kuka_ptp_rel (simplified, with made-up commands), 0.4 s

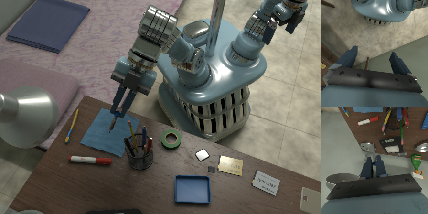R joints 61 14 72 35 -77 99 3, 372 -638 266, 23 -63 -74, 71 63 -31, 14. L joints -67 19 -15 66 -8 111 50, 312 -26 176, 0 0 -100, 0 100 0, 94. Torso joints 233. Camera 754 -735 878, -47 26 -84, 49 87 0

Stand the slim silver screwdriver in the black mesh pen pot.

R: PTP_REL {A1 -9.91, A2 3.31, A3 -3.48, A4 -4.61, A5 -4.66, A6 -0.28, A7 15.06}
R: GRIP(11.8)
